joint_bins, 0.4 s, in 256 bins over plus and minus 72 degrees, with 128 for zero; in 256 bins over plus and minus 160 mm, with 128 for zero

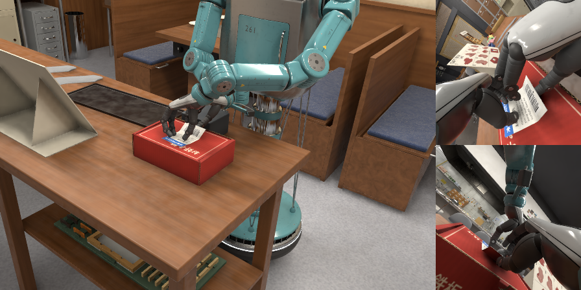R joints 32 0 -69 82 -65 -77 88, 534 14 107, 78 -14 -61, 60 -10 79, 24, tips 15 25 124, 21 63 126, 4 63 125. L joints 62 7 -51 56 68 -63 -56, 590 4 89, 17 -1 -99, -13 99 -3, 27, tips 13 -27 123, 20 -67 124, 4 -70 125. Torso joints 332. Base. Camera 1403 637 630, -75 -46 -48, -55 83 6

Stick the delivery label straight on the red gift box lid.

126 129 127 131 127 126 127 54 128 129 128 128 128 128 128 128 128 128 128 128 129 128 128 129 88 128 130 128 129 126 128 128 127 129 128 128 128 128
